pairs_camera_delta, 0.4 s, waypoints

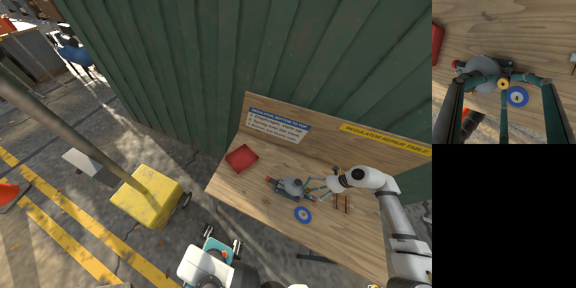R 528 263 820, -22 46 86, 61 75 -25, 37, tips 0 -25 199, 22 12 199, -22 13 199. Base. Camera 944, -1 -58 -82

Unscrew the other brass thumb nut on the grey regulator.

position x=+0 y=+0 z=-1 rotation rx=-13.2 ry=+27.7 rz=+50.9 grip=+1 thumb thumb_x=+0 thumb_y=+0 thumb_z=+0 index index_x=+1 index_y=+0 index_z=+0 middle middle_x=-1 middle_y=+1 middle_z=+0 | base forward=+0 left=+0 turn_left=+0.0
